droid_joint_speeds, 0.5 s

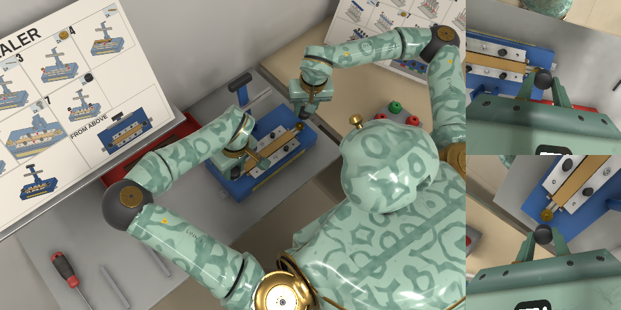R joints 113 41 -100 111 -115 102 -113, 470 -165 104, 1 0 -100, 49 87 0, 34. L joints 123 32 -108 118 -103 92 -119, 419 108 112, 0 0 -100, -11 99 0, 34. Torso joints 265. Base. Camera 1 392 1096, 41 -27 -87, -55 -83 1

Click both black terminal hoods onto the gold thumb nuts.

[0.03, -0.10, 0.00, 0.06, 0.06, -0.01, -0.28, 1.00, -0.02, -0.08, 0.01, -0.08, 0.01, 0.01, 0.00, 1.00, 0.000, 0.000, 0.000, 0.000]
